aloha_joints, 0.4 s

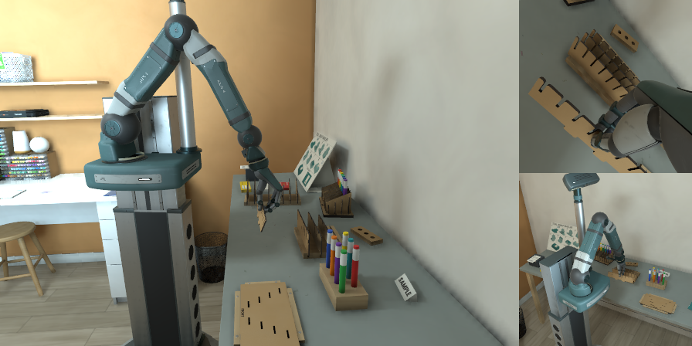R joints -91 33 121 9 -9, 41 439 157, 10 -33 -94, -15 93 -34, 0, tips 15 40 124, 21 55 126, 4 55 125. Torso joints 748. Base. Camera 1016 532 534, -96 -10 -26, -10 99 -2
[-1.591, 0.578, 2.114, 0.149, -0.160, 0.00, 0.015, 0.040, 0.124, 0.021, 0.055, 0.126, 0.004, 0.055, 0.125, 0.748, 0.000, 0.000, 0.000]

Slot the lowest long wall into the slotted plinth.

[-1.591, 0.578, 2.114, 0.150, -0.159, 0.00, 0.016, 0.050, 0.121, 0.020, 0.048, 0.123, 0.004, 0.052, 0.123, 0.748, 0.105, 0.000, 0.004]
